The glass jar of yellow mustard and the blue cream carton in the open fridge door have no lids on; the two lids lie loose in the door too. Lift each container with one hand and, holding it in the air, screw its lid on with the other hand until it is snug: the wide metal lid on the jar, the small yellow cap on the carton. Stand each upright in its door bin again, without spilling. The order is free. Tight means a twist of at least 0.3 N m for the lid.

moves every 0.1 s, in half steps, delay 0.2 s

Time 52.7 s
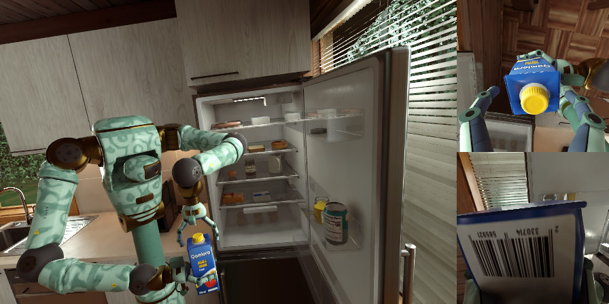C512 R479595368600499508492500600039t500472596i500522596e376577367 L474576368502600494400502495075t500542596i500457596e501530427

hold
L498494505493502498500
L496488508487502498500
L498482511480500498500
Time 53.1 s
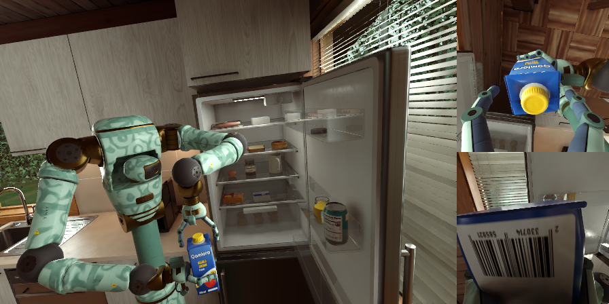C512 R479595368600499508492500600039t500472596i500522596e376577367 L473575368503600492400503496074t500542596i500457597e501530428

R499498503500504500500 L499478515474498498500
R499498503500506500500 L498480520468500499500
R499498503501506502500 L497486522461500497500
R499498503501506502500 L498494524456500496500
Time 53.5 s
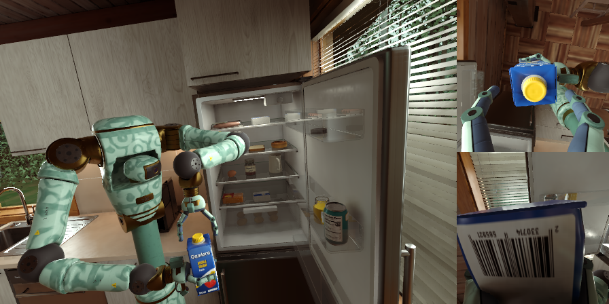C512 R479595368600499506494500600039t500472596i500522596e375578368 L473571370504596474400503495074t500542596i500457597e505530435

R498496501498506501500 L497500527453500498500
R496498501498506501500 L497506527451500498500
R496498501500506500500 L498512524450500496500
R498498501 L497516522452500496500
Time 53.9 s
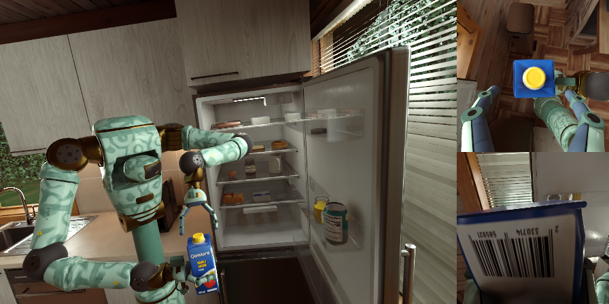C512 R479595367600500501499500600039t500472596i500522596e375580371 L473571375506581442400503494074t500542596i500457597e508535450

R498498501500504500500 L497518522452500496500
R498498501 L497520520450500496500
L496518518450500496500
L497518510458500496500e466556554
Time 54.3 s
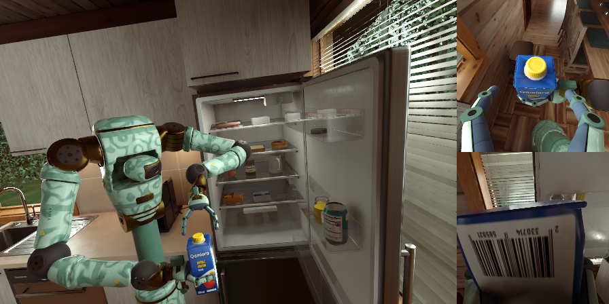C512 R479595367600500499501500600039t500472596i500522596e375581374 L473575379507555417400503493074t500542596i500457597e505545466

L497518499467500497500e463558539
L498516484478500497500e469550513
L500514470487500498500e476542492
L500514464491500499500e478538480
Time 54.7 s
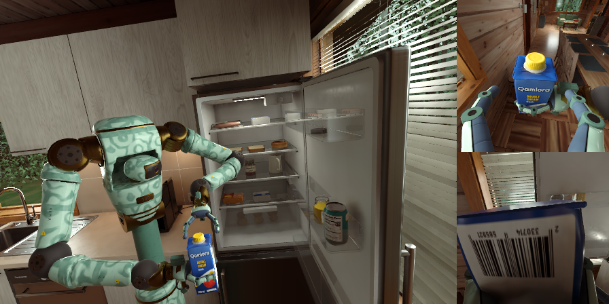C512 R479595368600500499501500600039t500472596i500522596e375581373 L473578378508533406400503492074t500542596i500457597e498557474

L500514464493500498500e477534476
L500510470496500499500e480528479
L499506479
L499504490498500501500
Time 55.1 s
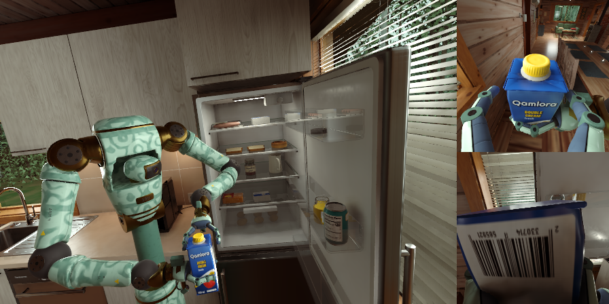C512 R479595367600500499501500600039t500472596i500522596e375581373 L474581371508528404400503492074t500542596i500457597e493564470

hold
hold
hold
hold
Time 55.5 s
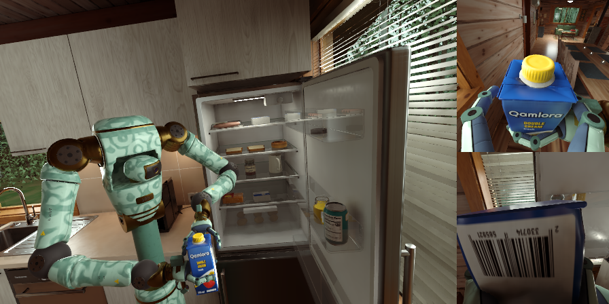C512 R479595367600500499501500600039t500472596i500522596e375581374 L474582369508527404400502492074t500542596i500457597e493565469

hold
R496496501
hold
hold
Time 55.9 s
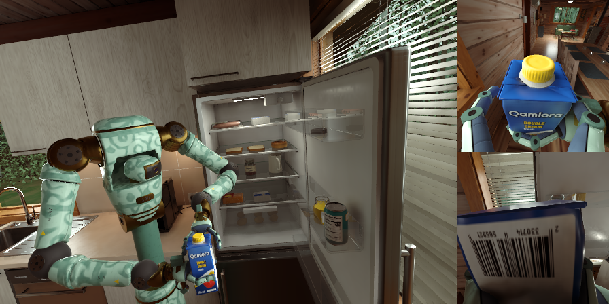C512 R479595367600500499501500600039t500472596i500522596e375581374 L474582369508527404400502492074t500542596i500457597e493565469

hold
Lt500501500
Lt500503500i500498500
L496498501t500505500i500496500
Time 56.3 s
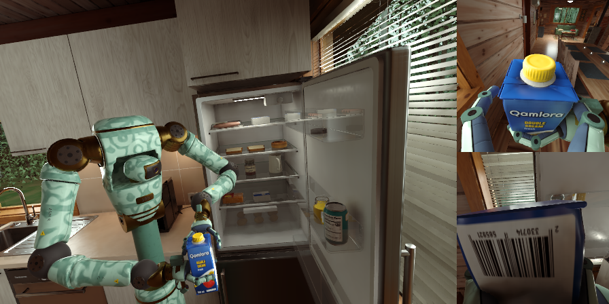C512 R479595367600500499501500600039t500472596i500522596e374581373 L474582369508527404400502492075t500542596i500457597e493565469

Lt500506500i500494500
hold
hold
hold
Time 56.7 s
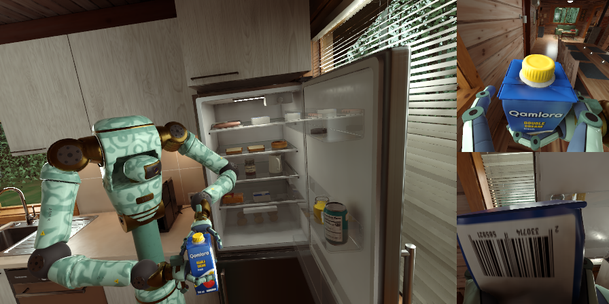C512 R479595367600500499501500600039t500472596i500522596e374581373 L474582369508527404400502492084t500550596i500451597e493565469

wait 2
Le489512504
Le470530511
Le456540513
Le449542512
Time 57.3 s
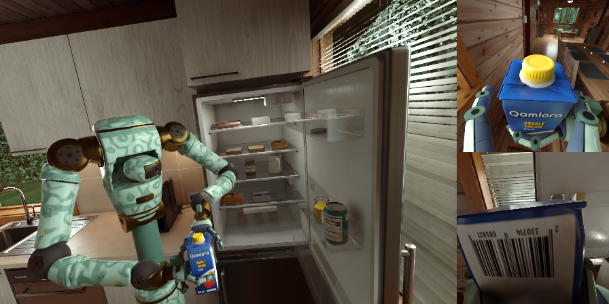C512 R479595367600500499501500600039t500472596i500522596e374581374 L474582369508527404400502492084t500550596i500451597e490568470

Le446540508
Le443538505
Le439536500
Le437534497
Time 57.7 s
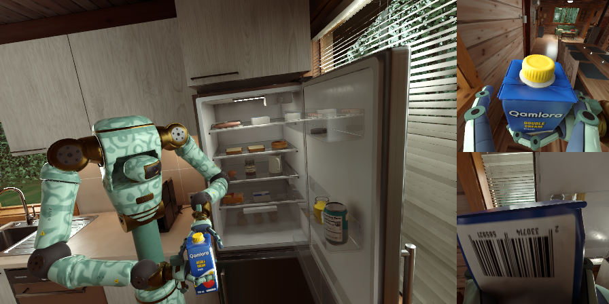C512 R479595367600500499501500600039t500472596i500522596e374581373 L474582369508527404400502492084t500550596i500451597e478577473

Le434532493
Le435528489
hold
hold
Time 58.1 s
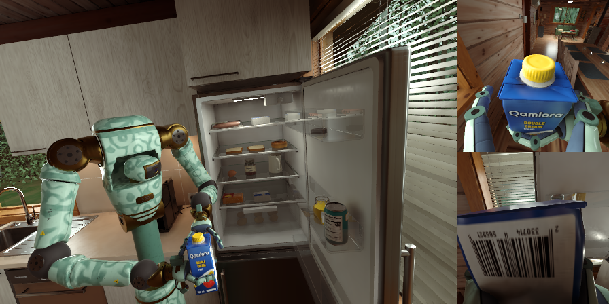C512 R479595367600500499501500600039t500472596i500522596e375581373 L474582369508527404400502492084t500550596i500451597e464584472

hold
L496498501t500496500i500505500
L494496500t500495500
L494496500t500495500i500505500
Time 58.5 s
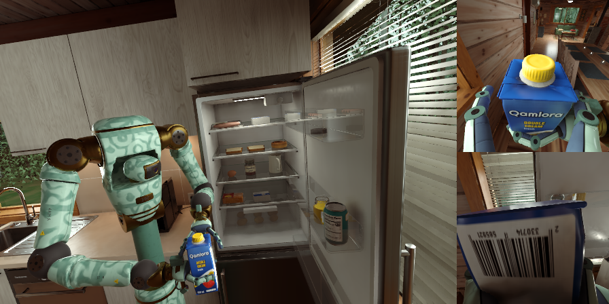C512 R479595367600500499501500600039t500472596i500522596e375581373 L474582369508527404400503492084t500549597i500452597e462584471

Lt500496500i500505500
Lt500496500i500505500
Li500505500
Lt500497500i500504500
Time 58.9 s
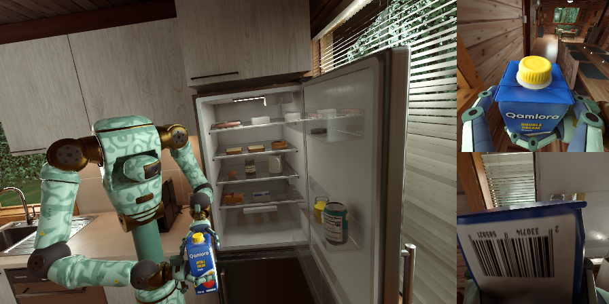C512 R479595367600500499501500600039t500472596i500522596e375581373 L473581369508527404400503492072t500542597i500459597e462585471

Li500505500
Lt500497500i500505500
Lt500501500i500505500
Lt500503500i500505500
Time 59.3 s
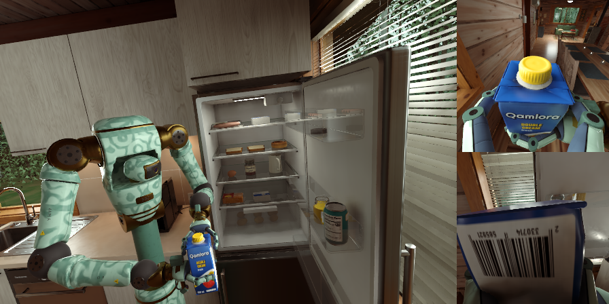C512 R479595367600500499501500600039t500472596i500522596e375581373 L473581369508527404400503492064t500539597i500465597e462585471

Li500505500
Li500505500
Lt500497500i500501500
Lt500491500i500508499
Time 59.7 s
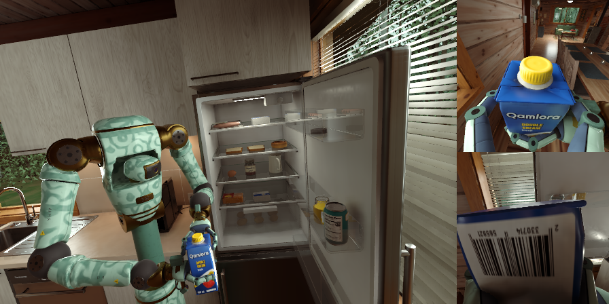C512 R479595367600500499501500600039t500472596i500522596e375581373 L473581369508527404400503492062t500541597i500469597e462584471

Lt500485500i500518498
Lt500481499i500527494
Lt500484499
Lt500481497i500527492
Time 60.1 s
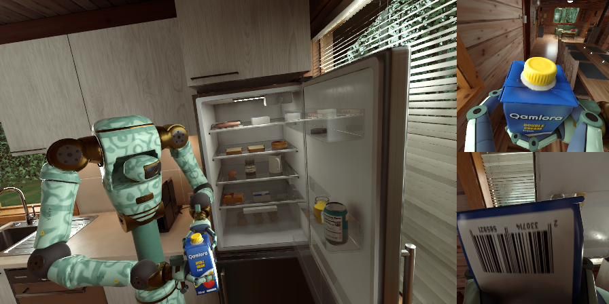C512 R479595367600500499501500600039t500472596i500522596e374581373 L473581369508527404400503492051t500534597i500472597e462584471

hold
Rt500515497i500480494
Rt500505500i500493499 Lt500483498
Rt500499500i500501500
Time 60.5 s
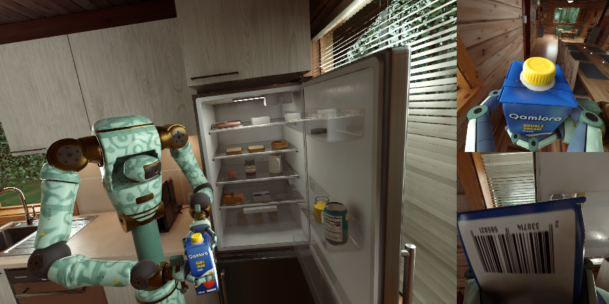C512 R479595367600500498502500600040t500471596i500522596e374581374 L473581369509527404400503492049t500532596i500472597e462585471

Rt500498500i500503500
Rt500496500i500504500
Rt500486500i500519500
R498498501t500480499i500530497
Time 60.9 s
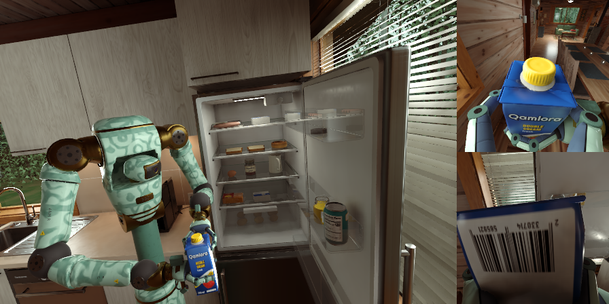C512 R479595367600500498502500600047t500468596i500526596e374581374 L473581369509527404400503492049t500532596i500472597e462585471

Rt500487500i500530495
Rt500494500i500521494
hold
Ri500501499
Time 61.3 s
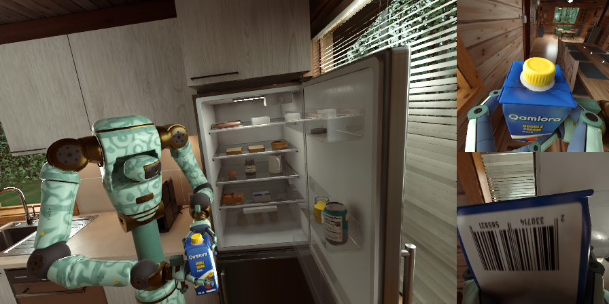C512 R479595367600500499501500600083t500450596i500559592e374581373 L473582369508527404400503492049t500532596i500473597e462585471

Rt500501500i500497502
Ri500495503
Ri500494503
Ri500494503
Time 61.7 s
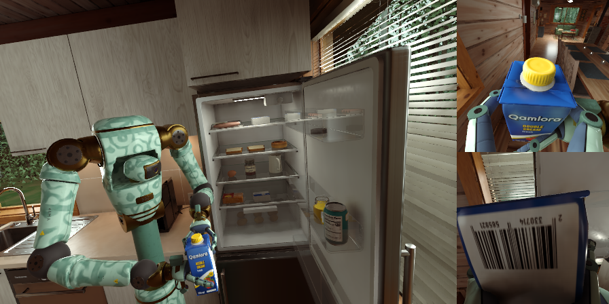C512 R479595367600500499501500600083t500450596i500558593e374581373 L473582369509527404400503492049t500532596i500472597e462585471

Ri500494502 L497496503
R497498503t500502501i500495500
R486498503i500496499
R473498501i500496498
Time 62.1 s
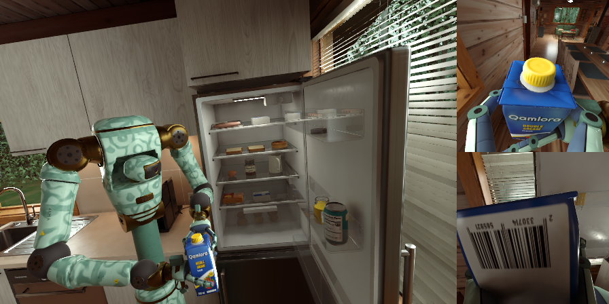C512 R479595367600500498502500600083t500450596i500551597e374581374 L473581369509527404400503492049t500532596i500472597e462585471

R456498501i500500499
R442500503t500499500i500502500
R436498504
R437498503i500501501 L498496501
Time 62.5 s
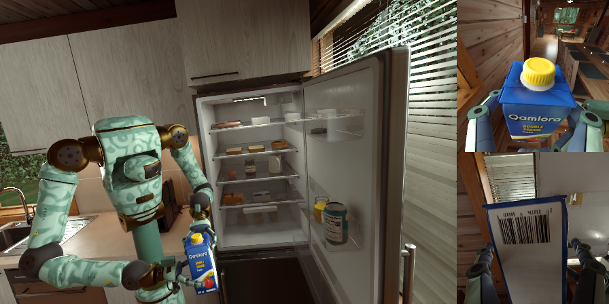C512 R470595367600500498502500600083t500451597i500548596e366580374 L473581369508527404400503492049t500532596i500473597e462585471

R450498503 L499484503
R465500504 L504472505500498500500
R482498502 L529464517500488500500
L557462531501476502500
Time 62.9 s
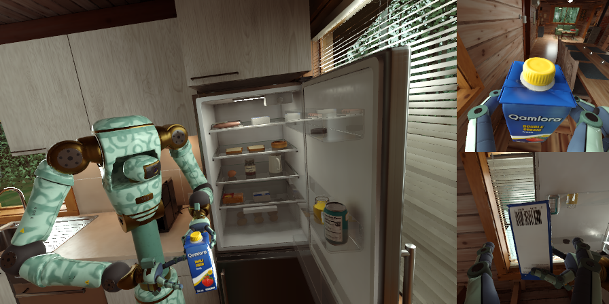C512 R460595367600500499501500600083t500450596i500549597e356577374 L473578369509527404400503491049t500532596i500473597e462584470

L582466546501464502500
R499500504 L599474554501458502500
L607478558501454502500
L607478558501454502500
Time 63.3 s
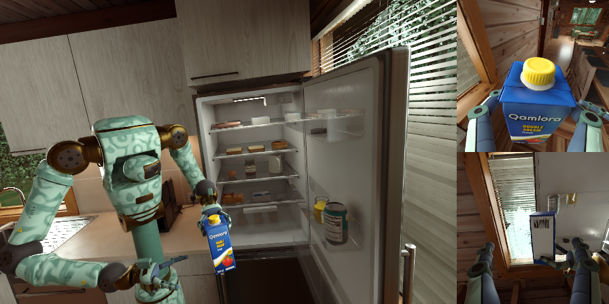C512 R459595367600500499501500600083t500450596i500549597e356576374 L490572377531528409405501468049t500532596i500473597e461585472

L601478564501456502500
L595480573501458502500
L587480584501462502500e512494515
L579480593501464502500e516490526
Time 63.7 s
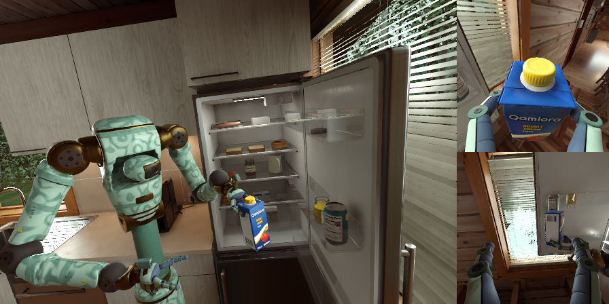C512 R459595367600500499501500600083t500450596i500549597e356576374 L513568391558529424421500439049t500532596i500473597e460585472

L576478596501464502500e516490526
L576478596501466502500
L576480596501466502500
L574480597501466502500
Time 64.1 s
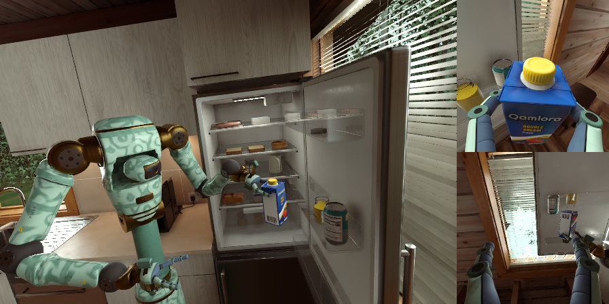C512 R459595368600500499501500600083t500450596i500549597e356577374 L531564411576531442439499421049t500532596i500473597e464583478

L567484600501468502500e517486524
L560488606501472502500e514482533
L557490609502474499500e512482534
L555490610502474499500e513482531
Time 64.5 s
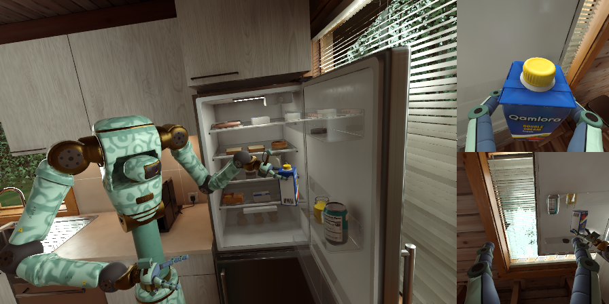C512 R459595367600500499501500600083t500450596i500549597e356576374 L547561433586533461459499409049t500532596i500473597e467580483

L553492609501476502500
L550494606501478502500
L544496597500480500500
L542498589500484500500e512480523
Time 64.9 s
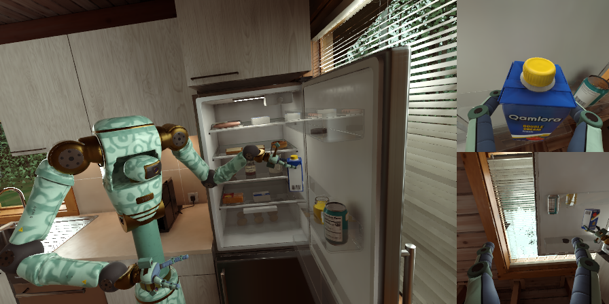C512 R459595368600500499501500600083t500450596i500549597e356577374 L559560457592534478476500403049t500532596i500473597e469576489

L539502588500486500500e514476527
L537502587500486500500
L537502587501486502500
L537504580501486502500
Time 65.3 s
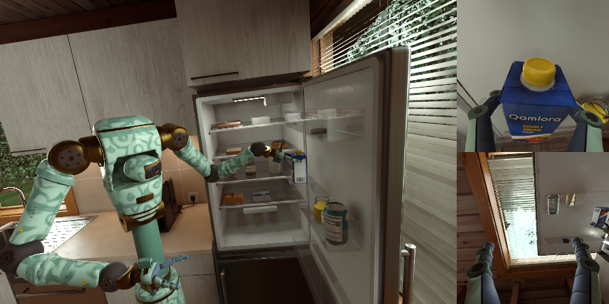C512 R459595368600500499501500600083t500450596i500549597e356576374 L569561476593534488488499401049t500532596i500473597e472571494

L527518560502488499500
L516536539
L505552520500498500500
L496562508500498500500e490510495
